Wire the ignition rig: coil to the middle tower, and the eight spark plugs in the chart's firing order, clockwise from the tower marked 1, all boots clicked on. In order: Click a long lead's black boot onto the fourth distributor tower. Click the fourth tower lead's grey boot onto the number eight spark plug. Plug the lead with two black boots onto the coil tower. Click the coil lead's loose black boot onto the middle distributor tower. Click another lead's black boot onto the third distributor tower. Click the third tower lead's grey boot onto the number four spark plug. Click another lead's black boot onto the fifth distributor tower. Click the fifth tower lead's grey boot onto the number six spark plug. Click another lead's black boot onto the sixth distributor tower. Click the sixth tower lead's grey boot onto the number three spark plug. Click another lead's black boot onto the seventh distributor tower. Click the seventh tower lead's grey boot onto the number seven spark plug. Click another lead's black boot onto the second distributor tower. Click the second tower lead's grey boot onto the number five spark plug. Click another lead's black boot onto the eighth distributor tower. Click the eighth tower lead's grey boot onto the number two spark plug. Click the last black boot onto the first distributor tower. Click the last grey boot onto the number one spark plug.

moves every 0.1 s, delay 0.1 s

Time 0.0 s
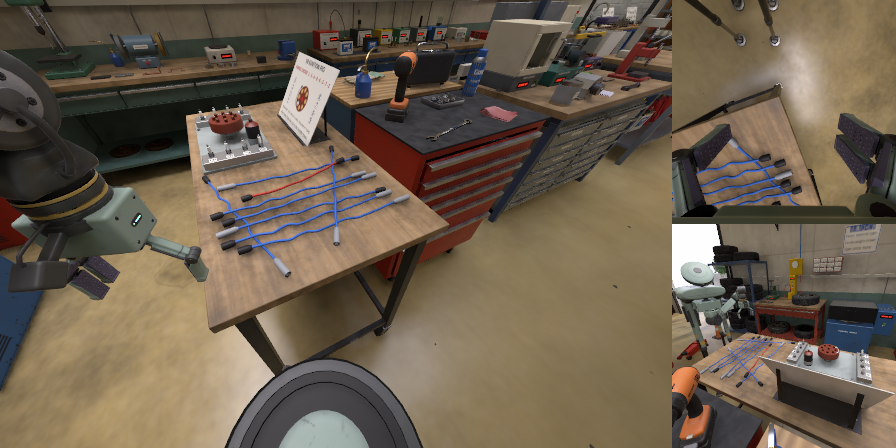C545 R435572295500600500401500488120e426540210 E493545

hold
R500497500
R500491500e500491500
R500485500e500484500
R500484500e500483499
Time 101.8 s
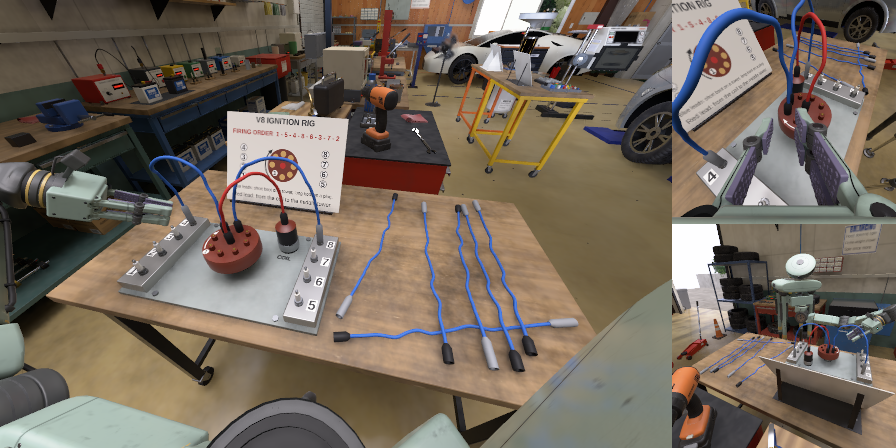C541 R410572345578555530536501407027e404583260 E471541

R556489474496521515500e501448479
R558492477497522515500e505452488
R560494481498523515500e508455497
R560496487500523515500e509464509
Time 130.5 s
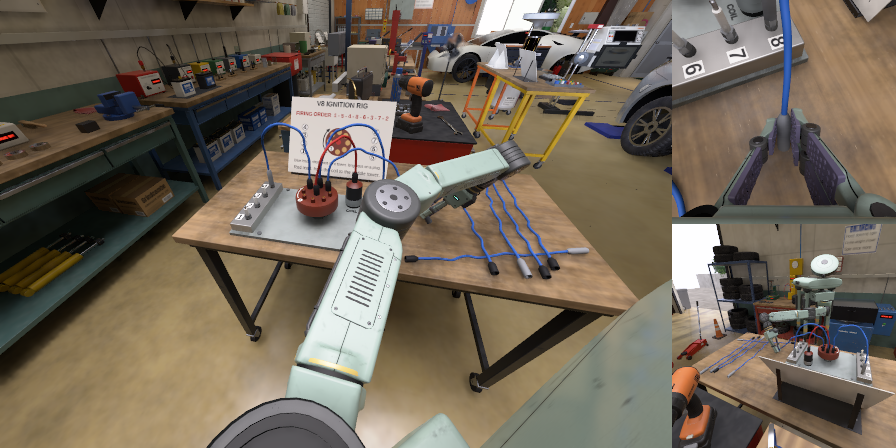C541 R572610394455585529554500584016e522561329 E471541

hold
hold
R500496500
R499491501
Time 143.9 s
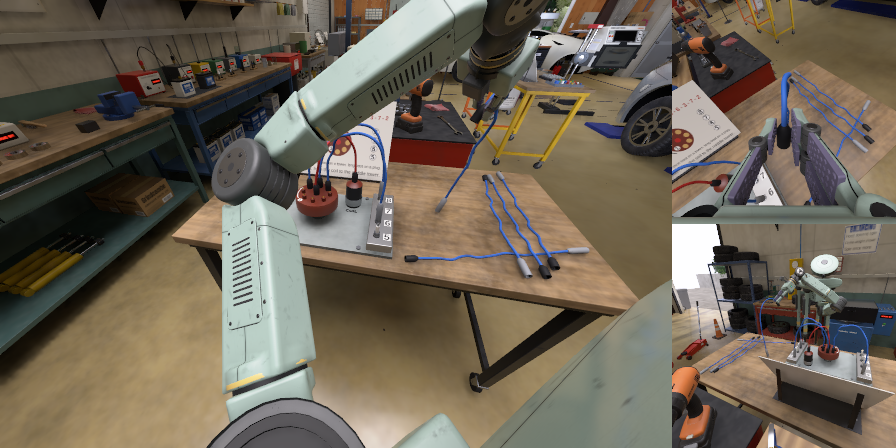C541 R570526373550557565567522429018e471542326 E471541

R446511489520509489500
R449526490517507490500
R451534493514505491500
R453540497511502493500
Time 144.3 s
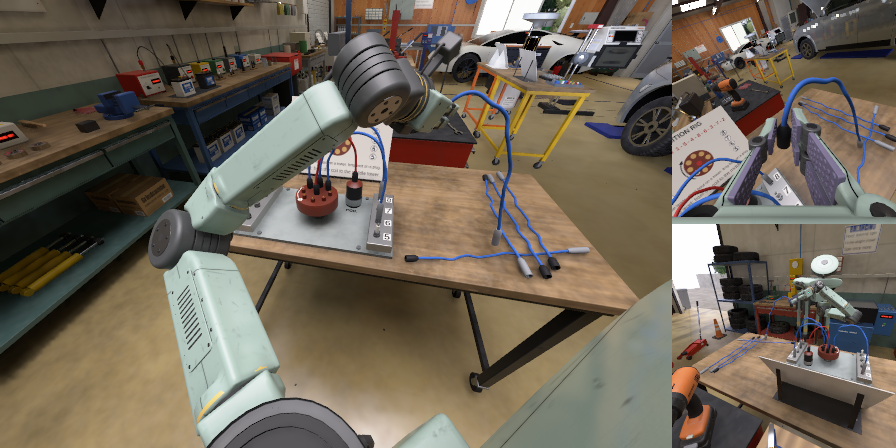C541 R547531368565527571562534430018e440567318 E471541

R455542501507500494500
R456544507503497494500
R456543514499495493500
R457540522495493493500
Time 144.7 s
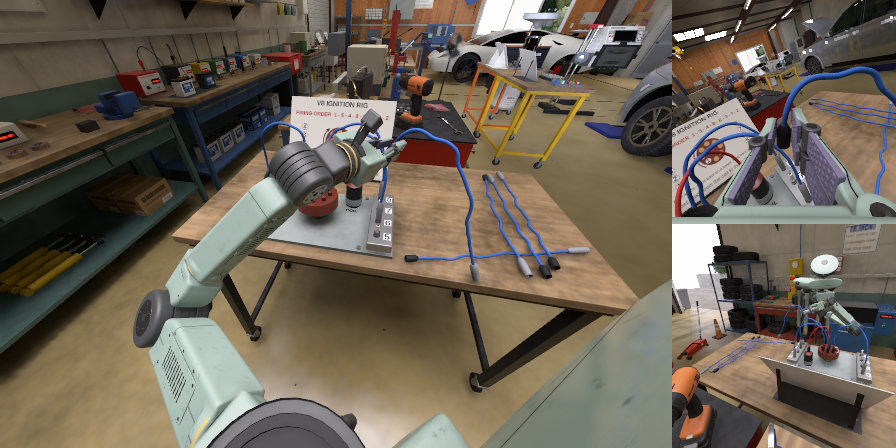C541 R527549370566513574567534435018e426600301 E471541

R457538528492491493500
R459532533488489493500
R459527536486489492500
R461525534486490491500
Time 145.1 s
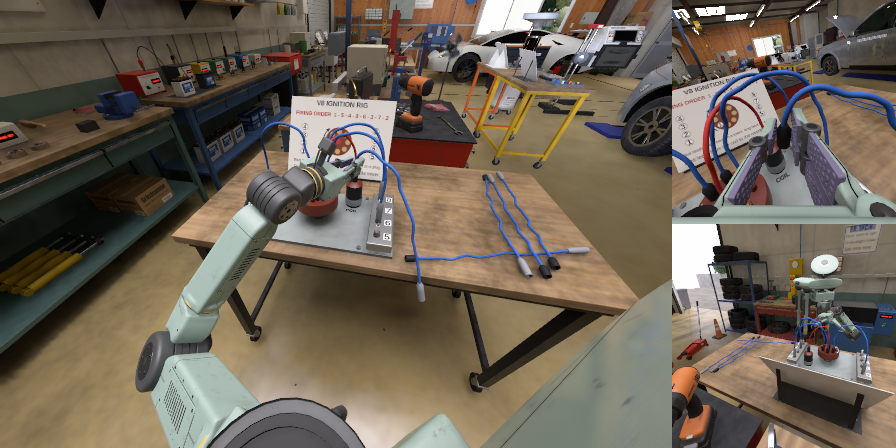C541 R507564382556517581579518441018e424617289 E471541

R468523529488492492500
R478521519492495494500
R488520510496497497500
R495515504498498499500
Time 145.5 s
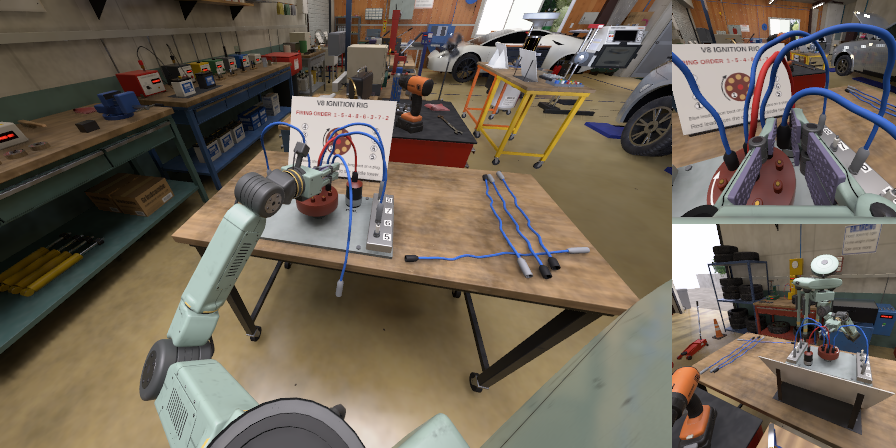C541 R495575393551523583585500448017e425620287 E471541

R498510501
R500504500
hold
hold
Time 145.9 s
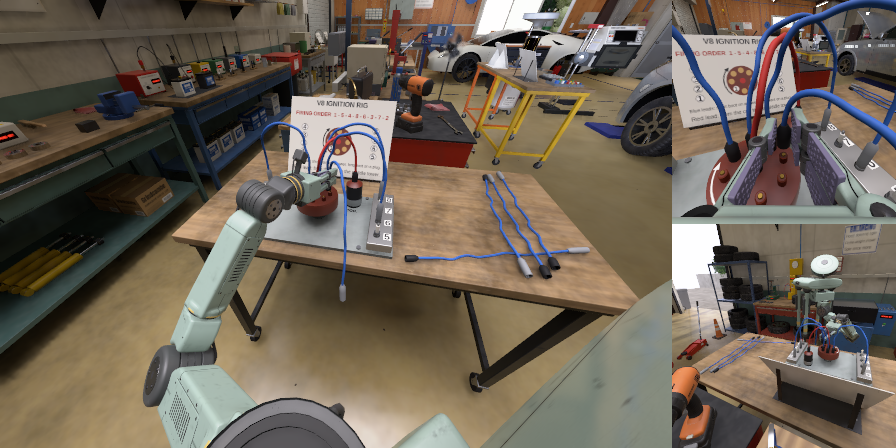C541 R494578394550524583586499449017e426624286 E471541

hold
R500500500
hold
R500502500500500499500
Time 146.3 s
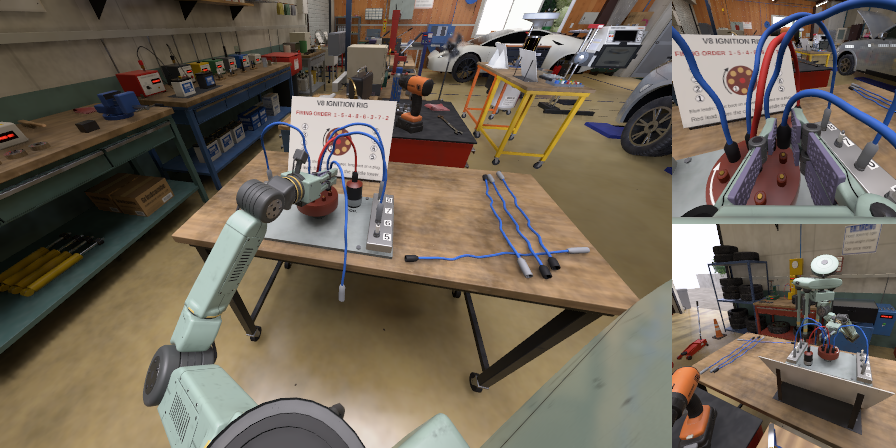C541 R494578394550524583586499449017e426623286 E471541

R499505500500500498500
R499508500501500498500
R500510500501500498500
R500510500
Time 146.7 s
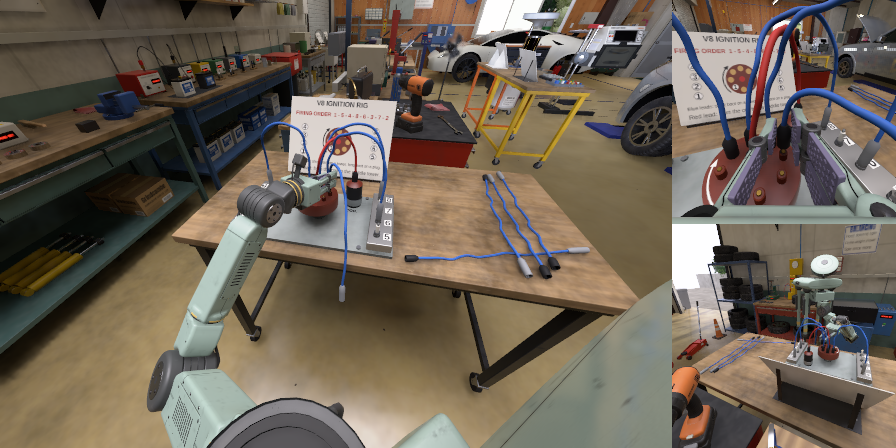C541 R494581394550522584586498449017e427626284 E471541

R499510500
R500509500499500500500
R501509500
R500509500499500501500
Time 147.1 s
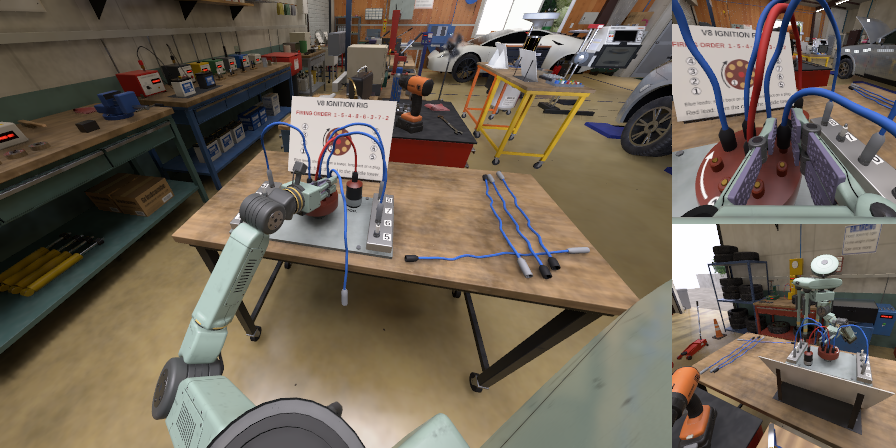C541 R494585394550521584586497449018e429630282 E471541

R500512501498500501500
R500511501
R500512501
R501512501
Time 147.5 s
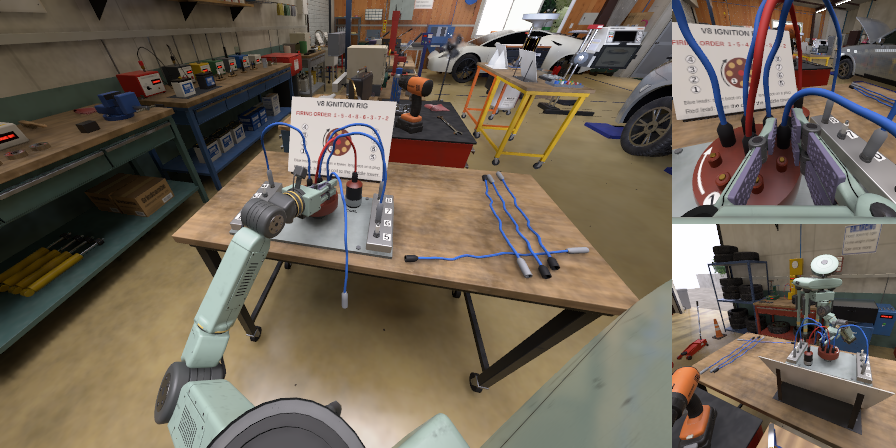C541 R494587394550521584586498449017e430632281 E471541

hold
R500507501
R500505501
R500502501499500500500
R500499500
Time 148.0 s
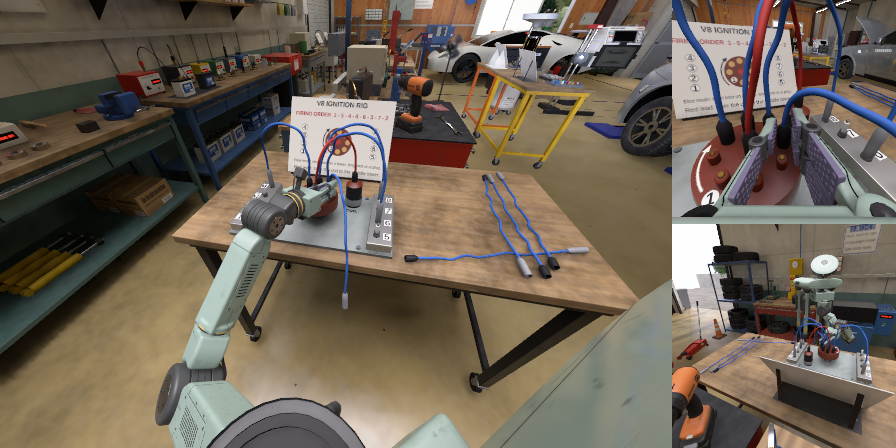C541 R494588394550521584586497449017e430632281 E471541

R500498500
hold
hold
R500498500501500500510
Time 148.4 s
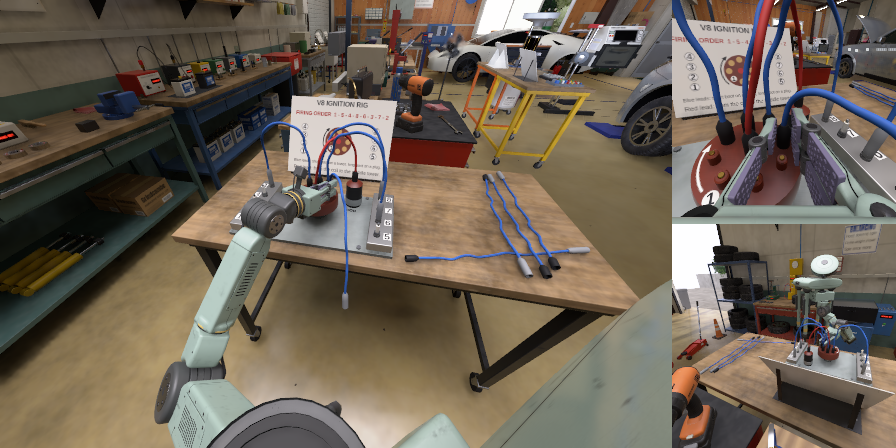C541 R494588394550522584586497449017e430632281 E471541

R500498500501500500507
hold
hold
R499500499
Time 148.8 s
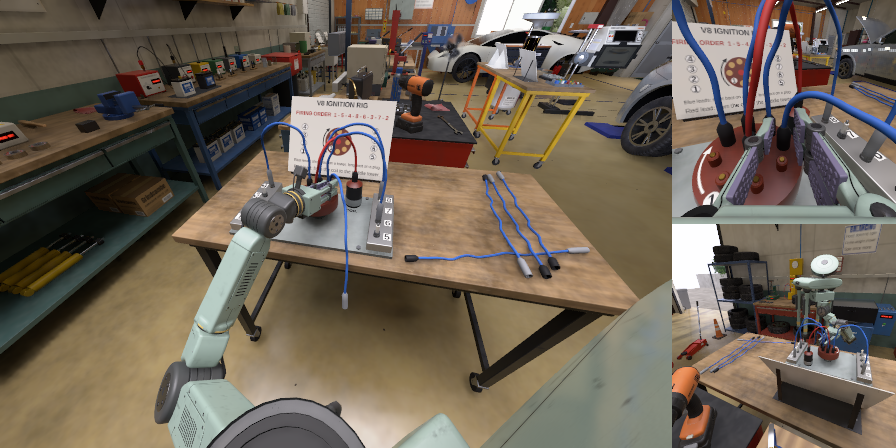C541 R494587394550521584586497449025e430632281 E471541

R498498497
R495494492
R492488486
R490485477499502499500
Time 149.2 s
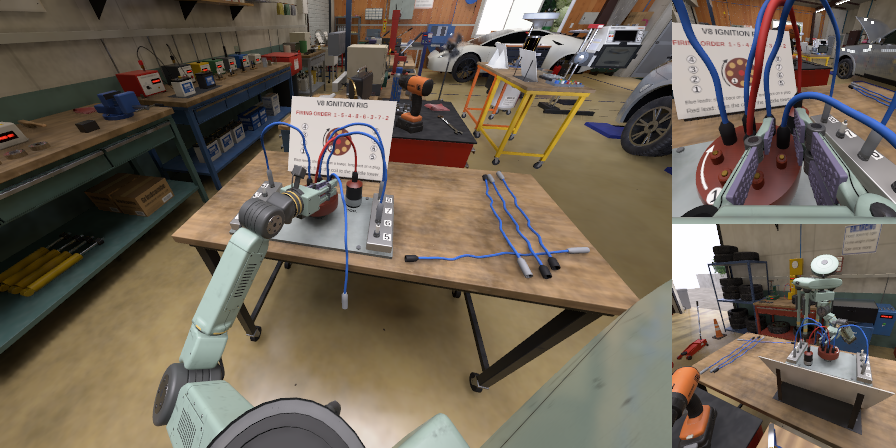C541 R493586392550521584586497449025e429632280 E471541

R489486468499504499500
R489494459498507499500
R491506452496511498500
R494518448495513497500
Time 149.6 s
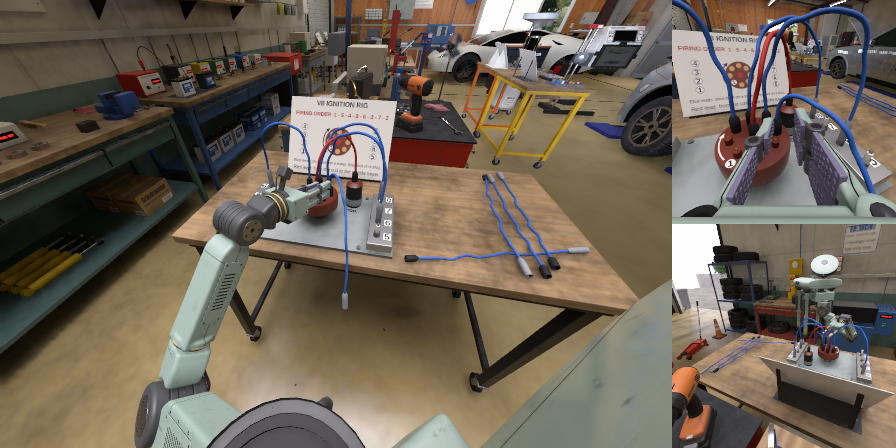C541 R488581378555522581583495444025e425631272 E471541

R497528449495514498500
R499535452495516498500
R501540454495517499500
R503545459495517500500
